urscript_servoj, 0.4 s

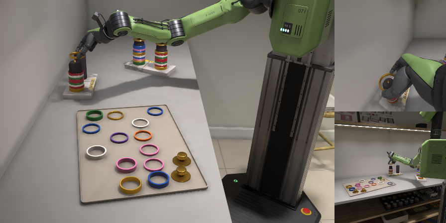R joints 24 55 83 -94 125, 490 -673 979, 53 -42 -74, -63 -78 0, 37, tips 15 10 125, 15 80 126, 6 44 71, -10 41 63. Torso joints 657. Base. Camera 1401 349 1450, -74 -49 -47, -57 82 5
servoj([0.4164, 0.9653, 1.4441, -1.6440, 2.1891])
rq_move(157)
set_thumb([0.015, 0.010, 0.125])
set_index([0.015, 0.080, 0.126])
set_middle([0.006, 0.044, 0.071])
set_ring([-0.010, 0.041, 0.063])
set_torso([0.657])
set_base([0.000, 0.000, 0.0000])

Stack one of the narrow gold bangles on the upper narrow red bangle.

servoj([0.4090, 0.9673, 1.3851, -1.5814, 2.1945])
rq_move(197)
set_thumb([0.015, 0.012, 0.125])
set_index([0.015, 0.078, 0.125])
set_base([0.000, 0.000, -0.0001])
